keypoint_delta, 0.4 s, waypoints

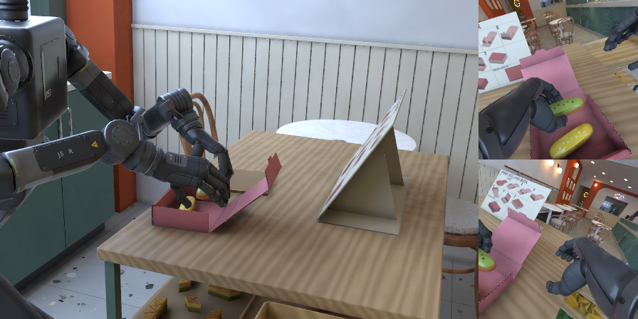R -54 453 1095, 33 88 33, 94 -32 -8, 60, tips 15 9 124, 21 84 125, 4 84 125, -13 85 122, -27 87 109. L -56 497 1291, -3 91 -42, -97 8 24, 31, tips 14 -23 124, 21 -68 125, 4 -70 125, -13 -69 122, -27 -67 110. Base. Camera 1443, 1 32 95, 100 -4 0

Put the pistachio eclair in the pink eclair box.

R500500501496501499504498499t500500500i500500500m500500500r500500500l500500500 L499524499516500496487502505t499486497i500508498m500504499r500502500l500501500 B500500500
